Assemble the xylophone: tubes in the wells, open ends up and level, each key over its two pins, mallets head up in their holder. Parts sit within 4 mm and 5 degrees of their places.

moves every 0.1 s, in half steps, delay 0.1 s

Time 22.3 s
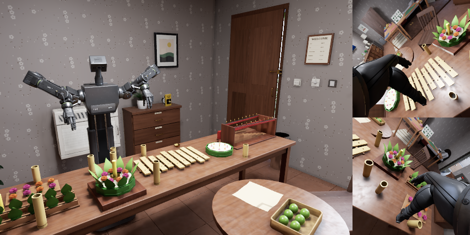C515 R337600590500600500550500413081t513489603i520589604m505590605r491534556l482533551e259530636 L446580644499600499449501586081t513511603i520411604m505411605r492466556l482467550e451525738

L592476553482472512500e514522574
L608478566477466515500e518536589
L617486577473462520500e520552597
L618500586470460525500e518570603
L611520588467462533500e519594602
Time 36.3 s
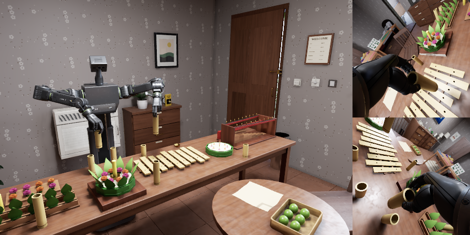C515 R377609592500600500591500458030t513516604i520559605m506559605r492536547l482535543e284550617 L463591623500600500499501600030t513483604i520441605m506440605r492464547l482465543e459550721

R618470551500506500500t502518496e615478503 Lt501483496i499507499
R618468551500506497500e615480510 Lm500509497
R618470551500506497500e615486518 Lt501484496
R618470551e615490525 Lt501485497i499506499
R615472549498504499500e615496532 Lt501486497m500508498
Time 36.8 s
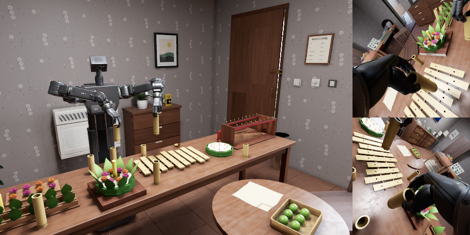C515 R401603602499600500589501455030t513516604i520559605m506559605r492536547l482535543e309544619 L463592623500600500499500600030t513483605i520441605m505440605r492464547l482465543e459550721

R598474542498504499500e599498533
R575480533498504499500 Lt500487497
R541488519
R516494509 Li499506499
R499498502
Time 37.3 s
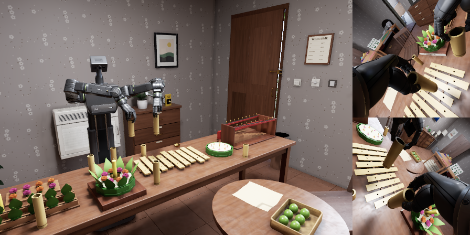C515 R424598611499600500588501452030t513516604i520559605m506559605r492536547l482535543e328543625 L464592623500600500499500600030t513483604i520441606m505440606r492464547l482465543e459550721

Lt500486497
hold
hold
hold
R494498501
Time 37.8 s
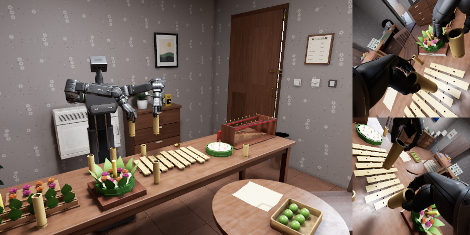C515 R424598612500600500588500452030t513516604i520559605m506559605r492536547l482535543e329543625 L463592623500600500499500600030t513483604i520441606m505440606r492464547l482465543e459550721

R491498499 L494498498
hold
hold
hold
hold
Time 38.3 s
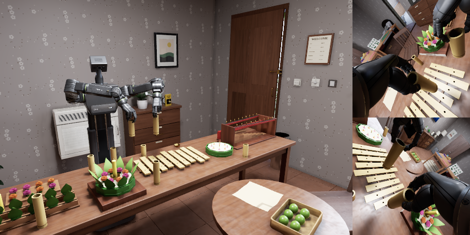C515 R424598611500600499588500452030t513516604i520559605m506559605r492536547l482535543e328543625 L463592622500600500499500600030t513483604i520441606m505440606r492464547l482465543e459550721

B500502500
B501508502
B503518504
Lt500487497 B506530506
B507540508
L510502507 B508548510
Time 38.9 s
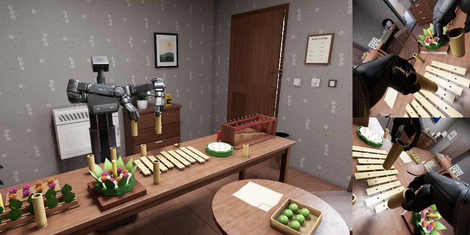C515 R430598614500600500588500453030t513516604i520559605m506559605r492536547l482535543e336543627 L469591625501600500498500600030t513483604i520441606m505440606r492464547l482465543e466550724

B509554512
R498498503 Lt500486497m501508497 B510559513
Lt500485497i499506498 B510561513
Lm500509497 B510560512
B510557512
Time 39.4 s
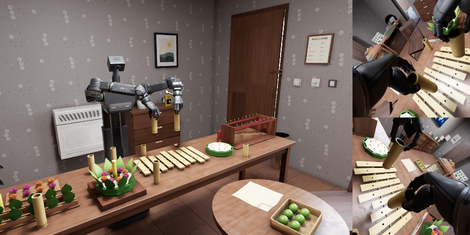C515 R464598629500600499590500456030t513516604i520559605m506559605r492536547l482535543e368543638 L502592643500600500493500600030t513483604i520441606m506440605r492464547l482465543e493550741

Lt501483496i499507498 B509553512
Lt501481495i499508498m500510496 B508547510
Lm500511496 B507538508
Lt501480495 B505528506
B503518504
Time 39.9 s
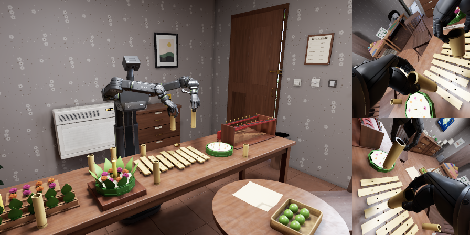C515 R494598644499600499592500460030t513516604i520559605m506559605r492536547l482535543e396543649 L532592659500600499489501599030t512483604i520441605m505440605r492464547l482465543e518550756

B501508502
B502507501
B505515503
Lt502481496m500510497 B509527506
B511538508
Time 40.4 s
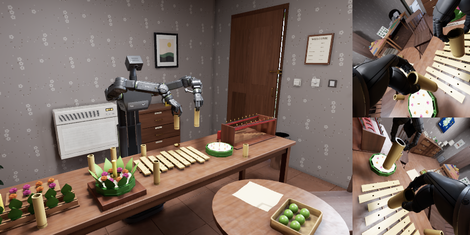C515 R499598647500600500592500461030t513516604i520559605m506559605r492536547l482535543e404543652 L536591662501600500489500599030t512483604i520441605m506440605r492464547l482465543e525550760

B514547510
Lt501482496 B516553512
Lt501483496i498507499 B517557513
Lt501484496m500509497 B517560513
B517560512
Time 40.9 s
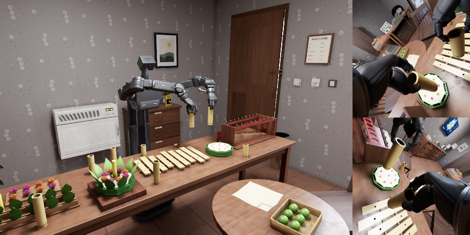C515 R527598659500600499593500464030t513516604i520559605m506559605r492536547l482535543e433544661 L564592676500600500485500599030t513483605i520441605m506440605r492464547l482465543e549550774

Lt501485497i499507499 B517557512
Li499506499 B515552512
Lm499508497 B513546511
Lt500486497 B511538508
B509529506
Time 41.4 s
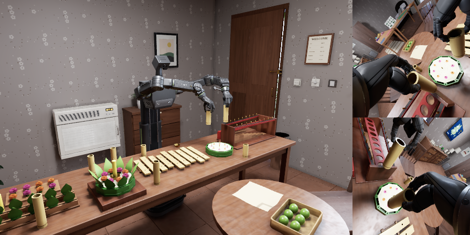C515 R561598676499600499595500468030t513516604i520559605m506559605r492536547l482535543e465543673 L597592694500600500481500598030t513483605i519441606m506440605r492464547l482465543e577550791

Lm500508498 B505518504
Rt502518496i498491498m500493498 B502508502
B503507501
B507515503
B512527507
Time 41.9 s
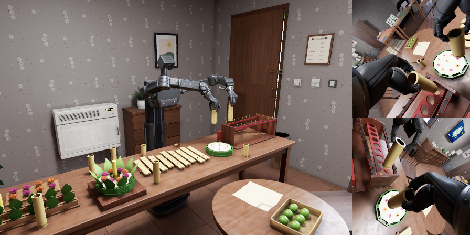C515 R572598682500600499595500470031t514516604i520559605m506559605r492536547l482535543e475543677 L608591701501600500479500598030t513483604i519441606m505440605r492464547l482465543e585550797

B516539510
B519548512
B521554513
B523558514
Lt500487498i500505499 B524559514
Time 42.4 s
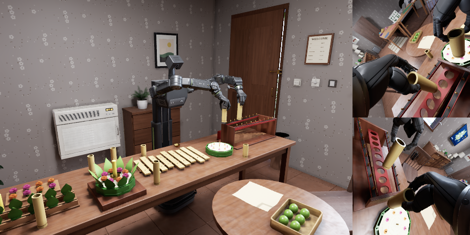C515 R598598694500600500596500474031t514516604i520560605m506559605r492536547l482535543e501544686 L633592714500600500475500597030t513483604i519441606m505440605r492464547l482465543e606550809

B524559514
B523556513
Lt500488498m500507498 B521551512
Lt500489498i499504499 B517544511
Lt500490498i499503499m500506498 B514535509
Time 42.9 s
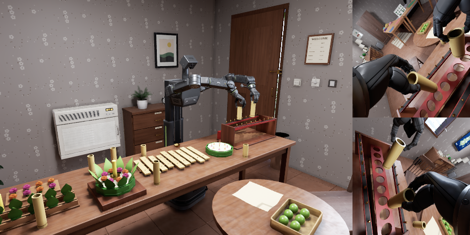C515 R633598713499600499598500478031t514516604i520560605m506559605r492536547l482535543e536543699 L667592734500600500471500596030t512483605i520441606m505440606r492464547l482465543e635550827

B510525506
Li500503499 B506513503
Lt501488498i500504499m500507498
Lt501485497i500506499m500508497
Lt501484496m500509497
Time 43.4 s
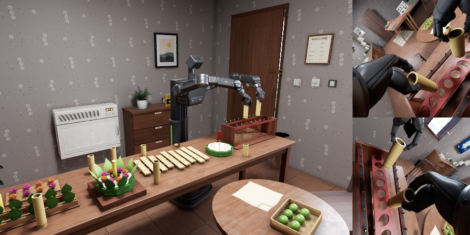C515 R645598720500600499598500480031t514516604i520560605m506559605r492536547l482535543e549543704 L680592743500600500469500595030t512484605i520441605m506440605r492464547l482465543e646550835

hold
Lt501485497
hold
R497498500t500518496
hold
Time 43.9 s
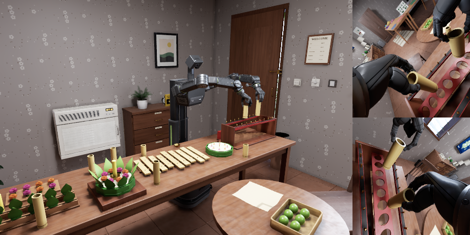C515 R645598720500600499598500480031t514516604i520560605m506559605r492536547l482535543e549544704 L679592742500600500469500595030t513483604i520441605m506440605r492464547l482465543e646550835

Lt501486497i499505499m499508498
hold
hold
R498518506
R497538510
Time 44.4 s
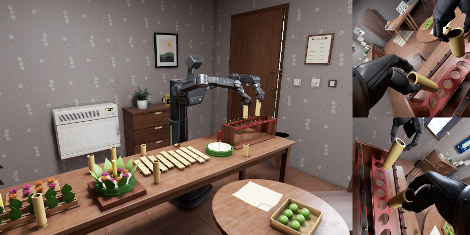C515 R645598720500600499598500480031t513516604i520560605m506559605r492536547l482535543e549543704 L679592742500600500469500595030t513483604i520441605m505440606r492464547l482465543e646550835

R498564516502498501500
R499576519 Lt501487498
R498574513
R497558508e513528502
R496534502e508514503 Li499504499
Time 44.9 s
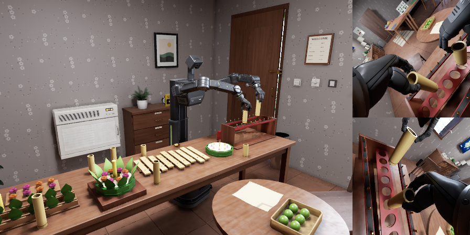C515 R645611723499600500598501481031t513516604i520560605m506559605r492536547l482535543e552549704 L679592742500600500469500595030t513483605i520441605m505440606r492464547l482465543e646550835

R496514502501500498500 Lt501488498m500507498
Lt500489498
Li500504499
hold
R496500499
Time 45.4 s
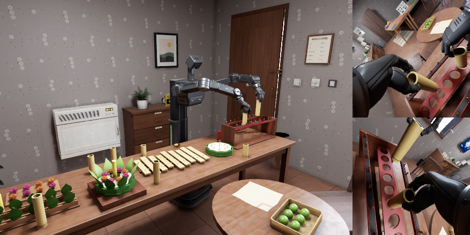C515 R645615723500600500598501481031t513516604i520560605m506559605r492536547l482535543e553551705 L679592742500600500469500595030t513483605i519441605m505440606r492464547l482465543e646550835

R496502499
R496508499
R496512499
R496516499t502517496
R496516499
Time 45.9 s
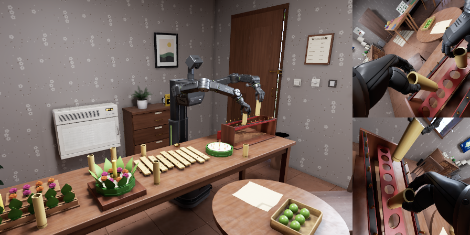C515 R645617723500600501598501481031t513516604i520560605m506559605r492536547l482535543e553552704 L679592742500600500469500595030t513483605i520441605m505440606r492464547l482465543e646550835

R497516500
R497510500
hold
hold
hold
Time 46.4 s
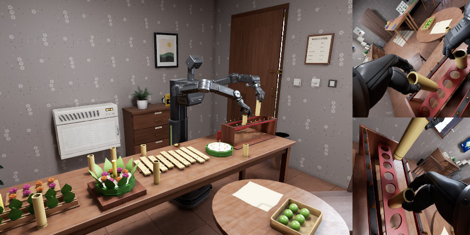C515 R645620723500600501598501481031t513516604i520560605m506559605r492536547l482535543e553553704 L679592742500600500469500595030t513483605i520441605m505440606r492464547l482465543e646550835

R496524499502500501500
R496550499
R496574499
R497578500e510558500
R497566500e510558500
R496548502t501513497i499493498m500495498e509544501
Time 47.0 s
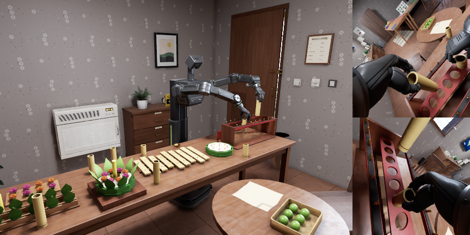C515 R645631723499600501598502481031t513516604i520560605m506559605r492536547l482535543e555560704 L679592742500600500469500595030t513483605i520441605m505440606r492464547l482465543e646550835

R496524499t500505500i500498500m500498500
Rt500499500i500501500m500501500
Rt500499500i500501500m500501500
Rt500498500i500502500m500502500
Rt500498500i500502500m500503500
